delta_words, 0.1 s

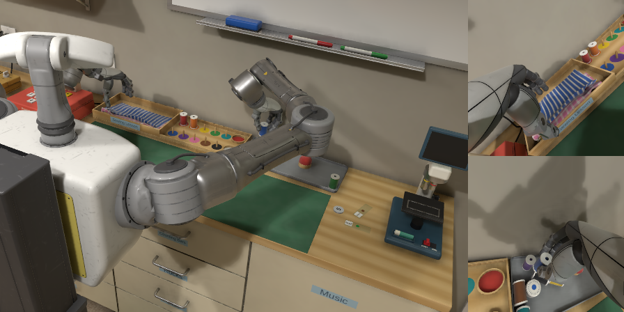R 155 745 1290, -3 98 18, 88 -6 47, 20, tips 16 33 134, 25 69 135, 6 69 136, -11 63 131. L -365 733 1403, 8 99 11, -60 14 -79, 77, tips 11 -4 134, 25 -97 135, 6 -98 135, -12 -98 131. Base. Camera 851, 4 56 83, 100 -7 0

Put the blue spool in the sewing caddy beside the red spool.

R left 47 up 2 away 4 ccw 8 close 15t500514496i499493498m500494498r500500500 L right 0 close 1t500499499i500500500m500500500r500500500 B500500500
